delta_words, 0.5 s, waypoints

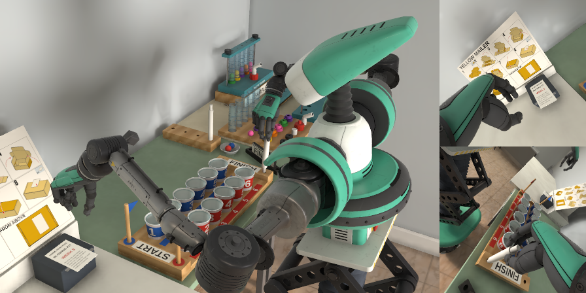R 180 808 1535, -1 100 1, -49 0 -87, 13, tips 15 33 124, 24 61 125, 6 61 124, -10 41 61, -22 40 55. L -304 687 943, -5 100 2, 87 5 -48, 28, tips 15 -25 124, 24 -68 125, 6 -69 125, -10 -40 66, -21 -39 59. Base. Camera 998, 1 49 87, 100 -2 0

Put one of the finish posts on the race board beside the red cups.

R up 2 tipaway 0 close 13t500503499i500499500m500498500r500500500l500500500 L right 0 close 1t500500500i500500500m500500500r500500499l500499499 B500500500
